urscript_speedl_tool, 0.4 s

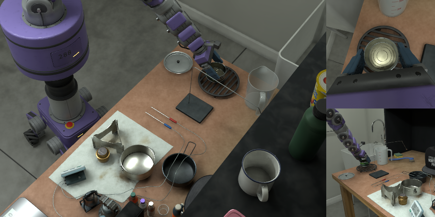R 250 1363 1199, 61 78 -15, -23 -1 -97, 80. Base. Camera 2306, 1 81 59, 100 -2 0

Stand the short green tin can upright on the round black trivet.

speedl(in_tool([-0.001, -0.013, 0.056, 0.04, 0.01, -0.05]), a=5)
rq_move(65)
set_base([0.000, 0.000, -0.001])
